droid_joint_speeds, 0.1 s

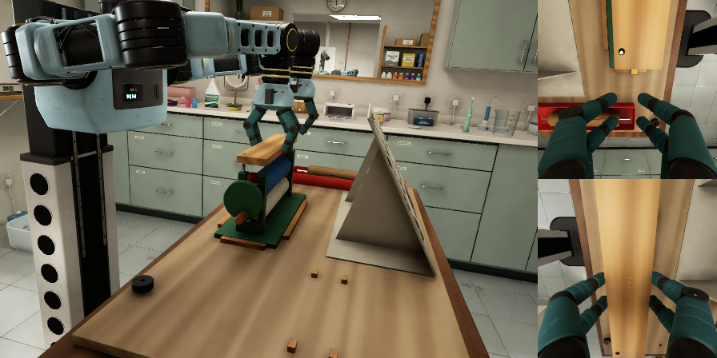R joints 98 16 -88 89 -83 94 -107, 455 -2 187, 0 0 -100, 100 1 0, 51, tips 18 -32 130, 19 35 131, -19 35 131, -19 -32 131. L joints 100 50 -88 104 -82 98 -126, 467 204 200, 0 0 -100, -100 -1 0, 26, tips 18 21 131, 19 -21 131, -19 -21 131, -19 21 131. Torso joints 655. Base. Camera 666 -779 340, -25 93 -28, 96 28 6

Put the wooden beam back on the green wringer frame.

[-0.04, 0.00, -0.03, 0.01, -0.04, -0.04, 0.00, 0.68, 0.000, 0.000, 0.000, 0.000, 0.000, 0.000, 0.000, 0.000, 0.000, 0.000, 0.000, 0.000, 0.00, 0.00, 0.00, 0.00, 0.00, 0.00, 0.00, 0.77, 0.000, 0.000, 0.000, 0.000, 0.000, 0.000, 0.000, 0.000, 0.000, 0.000, 0.000, 0.000, 0.000, 0.000, 0.000, 0.00]
